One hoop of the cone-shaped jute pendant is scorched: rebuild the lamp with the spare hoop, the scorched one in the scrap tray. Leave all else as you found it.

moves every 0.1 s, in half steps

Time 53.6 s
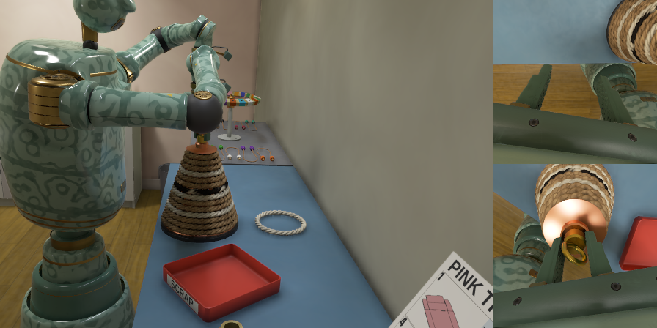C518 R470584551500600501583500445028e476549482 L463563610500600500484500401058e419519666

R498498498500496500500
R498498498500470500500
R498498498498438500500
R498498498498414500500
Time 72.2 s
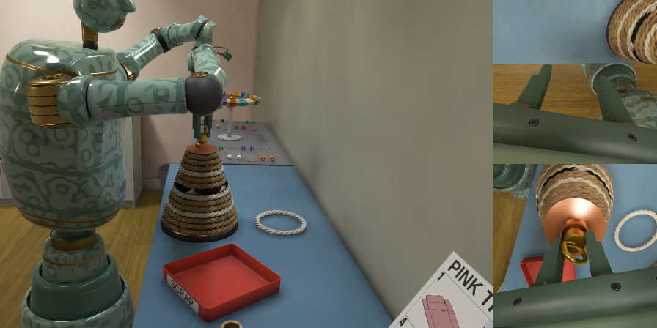C518 R470583551499600500563500578028e475538479 L463563610500600500484500401058e419519666

R498498500498394498500
R498498498500394500500
R498498498500394500500
R496498498498396500500
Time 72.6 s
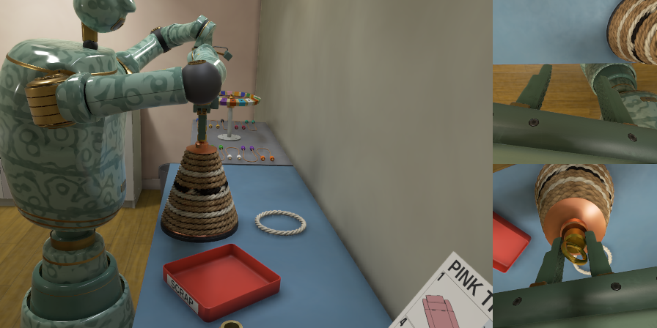C518 R470583551499600500487500599028e475532479 L463563610500600500484500401058e419519666

R496498498498396500500
R498498498498394500500e496482500
R498498498498394500500
R498498498498394498500
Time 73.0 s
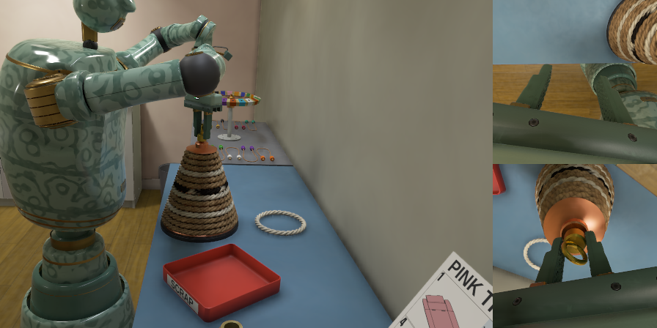C518 R470582551499600500419499559028e474528479 L463563610500600500484500401058e419519666

R498498498498396498500
R498498498498396498500
R498498498498394498500
R498498498498394498500
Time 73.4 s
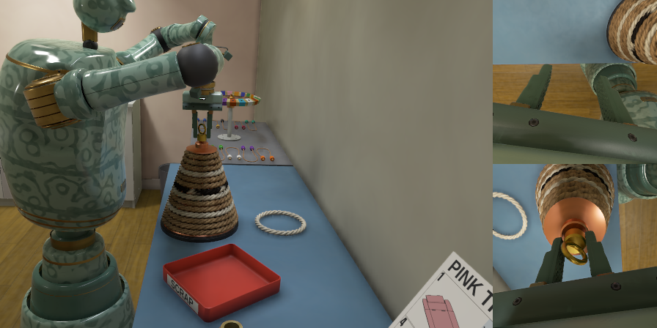C518 R470582551500600500402500482028e472523479 L463563610500600500484500401058e419519666

R498498498498396498500e498492500
R498496498500396500500
R498496498500394500500
R498496498500394500500
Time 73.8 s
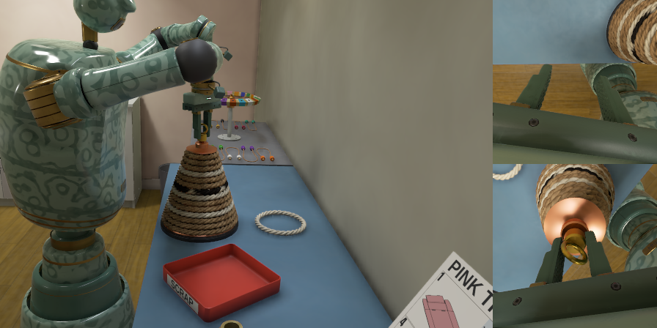C518 R470582551500600500445500416028e472521479 L463563610500600500484500401058e419519666

R498496498500394500500
R498496498500396500500
R498496498498396500500
R498496500498394498500
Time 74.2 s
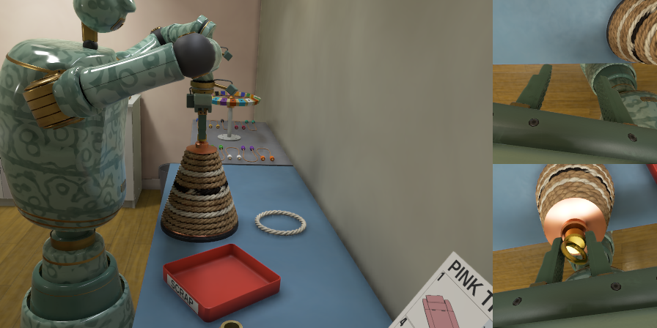C518 R470582551500600500513500401028e471518479 L463563610500600500484500401058e419519666

R498496500500394500500
R498496498500402500500
R498498498500414500500
R498498500498440500500
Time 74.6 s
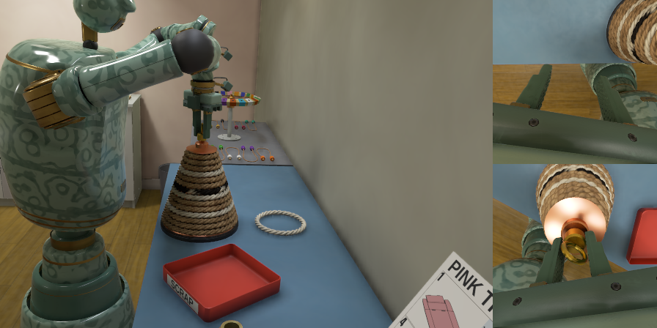C518 R470582551500600501580501440028e470516478 L463563610500600500484500401058e419519666

R498498500498474500500
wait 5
R496498498
hold
hold
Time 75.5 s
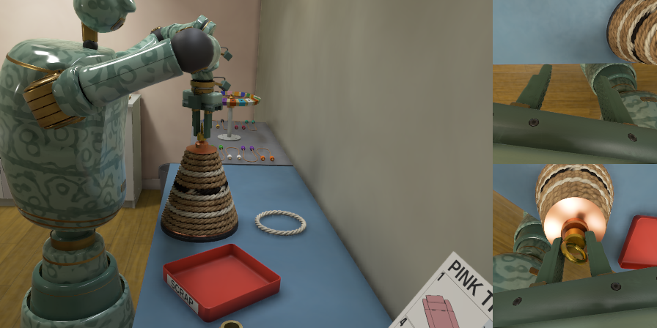C518 R470582551500600500583500445028e470516479 L463563610500600500484500401058e419519666

hold
R496496500
R496494500
hold
hold
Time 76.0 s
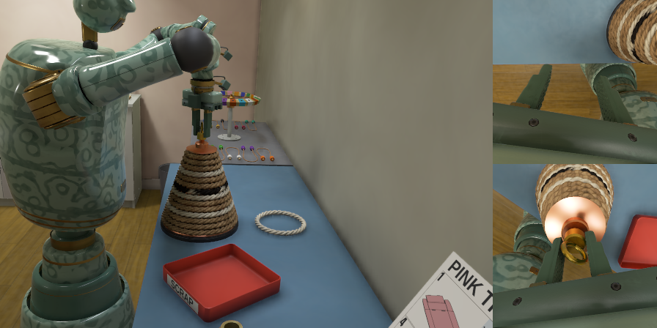C518 R470581551500600500583500445028e470516479 L463563610500600500484500401058e419519666

hold
hold
R498482498
R498468496500504500500 L500498500498500500500
R497468486500518500500
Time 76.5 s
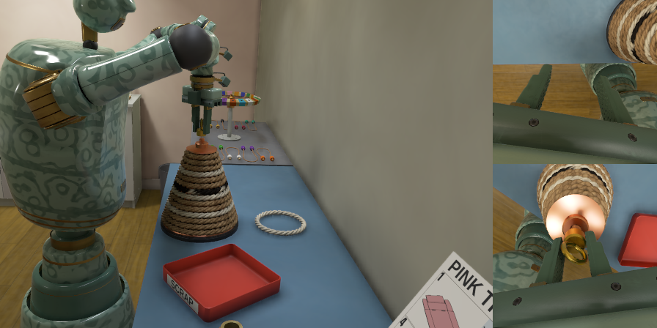C518 R470578550500600500583500444028e469514478 L463563610500600500484500401058e419519666

R495474472500534500500
R491486447502558500500 L498500498
R486496423502582500500 L498500496
R486504415500594500500e494512418 L500502482
